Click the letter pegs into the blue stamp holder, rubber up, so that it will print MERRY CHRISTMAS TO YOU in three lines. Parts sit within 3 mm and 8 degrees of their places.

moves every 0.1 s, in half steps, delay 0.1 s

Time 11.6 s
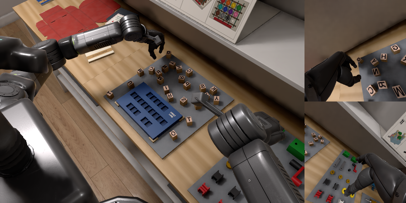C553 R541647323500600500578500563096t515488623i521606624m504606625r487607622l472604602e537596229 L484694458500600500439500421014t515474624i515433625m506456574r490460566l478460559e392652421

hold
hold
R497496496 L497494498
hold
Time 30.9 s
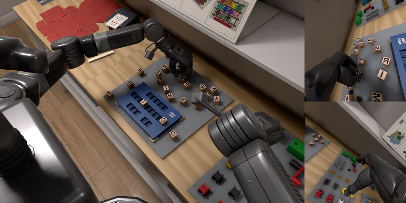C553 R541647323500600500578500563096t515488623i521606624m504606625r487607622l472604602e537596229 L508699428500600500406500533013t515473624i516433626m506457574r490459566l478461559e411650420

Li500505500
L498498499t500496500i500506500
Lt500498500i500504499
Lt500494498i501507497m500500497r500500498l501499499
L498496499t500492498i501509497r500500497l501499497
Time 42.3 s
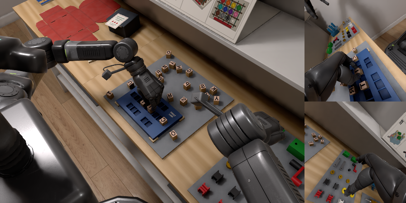C553 R541647323500600500578500563096t515488623i521606624m504606625r487607622l472604602e537596229 L477696391502600497434503575006t515468624i516440626m507455563r490457556l478458551e386650421

hold
hold
hold
L498502499500498500500t503482494i503519492m500500501r500500501l500500501
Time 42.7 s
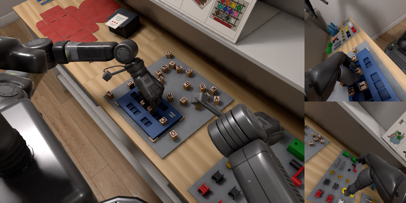C553 R541647323500600500578500563096t515488623i521606624m504606625r487607622l472604602e537596229 L477696390502600497434503575005t515468624i516440626m507455563r490457556l478458551e386650421

Lt504470488i505530485m500500502
L498502499500498500500t505463482i507537479m500500501
hold
L497506501t506463482i507536479m500500499r500500499
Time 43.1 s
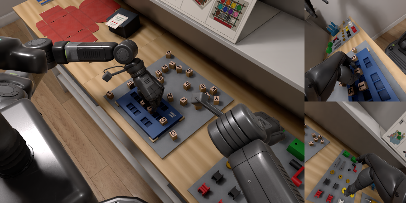C553 R541647323500600500578500563096t515488623i521606624m504606625r487607622l472604602e537596229 L477697390502600497433504574003t515467624i516442625m507455564r490457557l478458552e386650421

L497510501l500500499
L497514501m500500499
L497518501
L497518501
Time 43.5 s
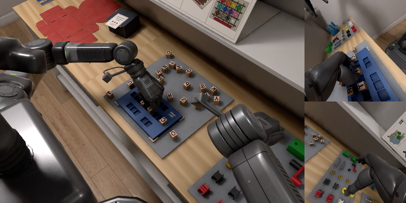C553 R541647323500600500578500563096t515488623i521606624m504606625r487607622l472604602e537596229 L477698390503600497433504574003t515467624i516442625m507455563r490457556l478458551e386650421

L497518501
hold
hold
L497512501
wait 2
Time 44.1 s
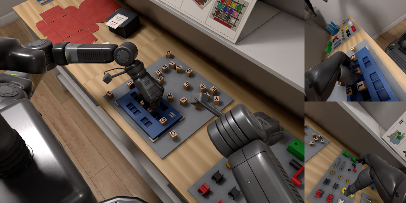C553 R541647323500600500578500563096t515488623i521606624m504606625r487607622l472604602e537596229 L477699390503600497433504574004t515467624i516441625m507455563r490457556l478458551e386651420

L497506501t502480493i503520492
L498500499t500499500i500501500
Lt500501500i500499500
L500500500t500501500i500499500
Lt500501499i500499499
L498496499t500502500i500498500
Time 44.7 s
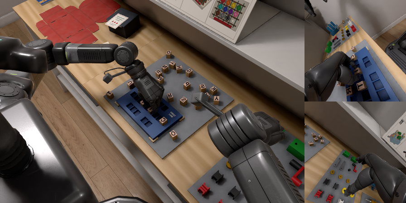C553 R541647323500600500578500563096t515488623i521606624m504606625r487607622l472604602e537596229 L477699390502600497433503574007t515470625i515439626m507455563r490457556l478458551e386651420

L498480499t501504500i500495500m500500502r500500503l501501503
L499462502500498500500t500503500m500503504r500501504l500501503e501480507
L507460513500492500500t500503500i500496500m500501507l501502506
L515472527500484500500m500500504r500502506l500501504
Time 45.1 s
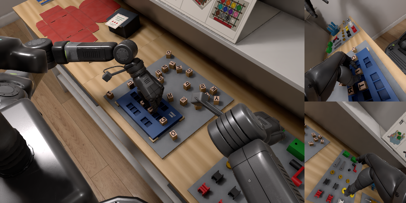C553 R541647323500600500578500563096t515488623i521606624m504606625r487607622l472604602e537596229 L477694391502600497433503574012t515473624i515434626m507457566r490458559l478459553e386648421

L527482547500472500500m500500503l500500503
L536486566499462502500m499500502r500501505l500500502
L548488586501450503500
L556492600501442503500m500500502
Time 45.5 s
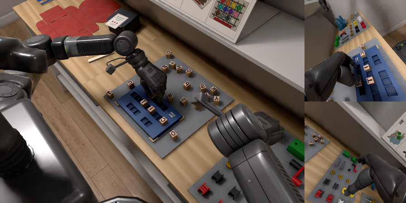C553 R541647323500600500578500563096t515488623i521606624m504606625r487607622l472604602e537596229 L483691402502600497418503558014t515474624i516433626m506457570r490460565l478460558e388647422

L561496605502440501500m500500502l501500501
L560498607502438501500m500500502e539492504
L558500606503438502500m500500502
L555502599504442500500l500501501
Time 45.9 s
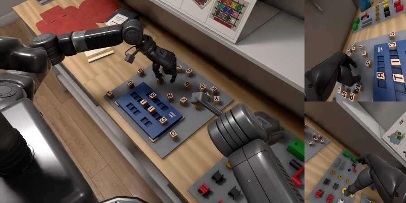C553 R541647323500600500578500563096t515488623i521606624m504606625r487607622l472604602e537596229 L495690423501600498402501519014t515474624i516432626m506457572r490460566l479460559e396646423

L548504586504450500500m500499502
L539506570503458499500
L527508547502470501500
L515510527502482501500
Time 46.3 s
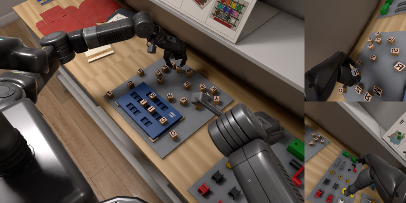C553 R541647323500600500578500563096t515488623i521606624m504606625r487607622l472604602e537596229 L505692440501600499401500486014t515474624i516432626m506456574r490460566l479461559e405646422

L505510512
L500508504503498499500
hold
hold
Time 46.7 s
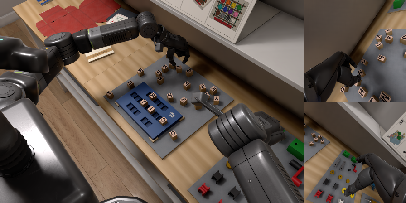C553 R541647323500600500578500563096t515488623i521606624m504606625r487607622l472604602e537596229 L506694442500600500402500481014t515474624i516432626m506456574r490460566l479461559e406647422

hold
L498512499
L498526499
L498530499
